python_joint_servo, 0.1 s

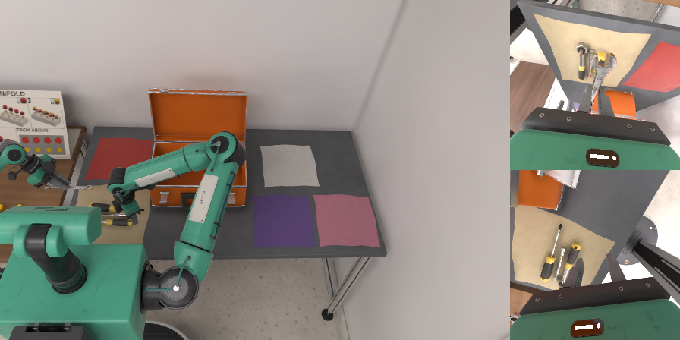R joints 115 19 -115 122 -77 65 -31, 421 -26 135, 0 0 -100, -82 -57 0, 44. L joints 89 64 -87 112 116 -67 132, 526 223 176, -2 -58 -82, 100 -2 -1, 13. Torso joints 640. Base. Camera -331 -364 1329, 64 -8 -77, -3 -100 8
right.servo_j([2.014, 0.339, -2.002, 2.122, -1.339, 1.132, -0.533])
right.gripper.move(0.044)
left.servo_j([1.546, 1.122, -1.516, 1.954, 2.019, -1.171, 2.302])
left.gripper.move(0.013)
torso.move(0.640)
base.move(0.000, 0.000, 0.000)

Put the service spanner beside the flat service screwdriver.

left.servo_j([1.510, 1.077, -1.535, 1.987, 1.958, -1.102, 2.361])
left.gripper.move(0.000)
